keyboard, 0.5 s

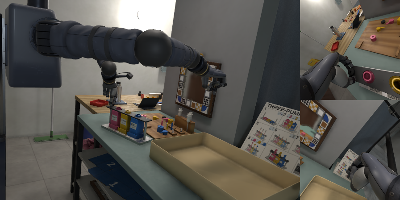R 293 161 1000, 36 90 23, 77 -43 47, 0, tips 21 44 80, 18 47 124, 6 44 75, -10 40 66, -22 39 60. L -163 328 1248, 0 100 -1, -1 -1 -100, 30, tips 15 -24 124, 24 -69 125, 6 -69 125, -10 -41 64, -22 -40 57. Base. Camera 456, 3 22 97, 99 -12 0

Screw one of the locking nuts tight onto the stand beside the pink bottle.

L> d1 r1 q18 x1 ring 0 0 1 little 1 0 1
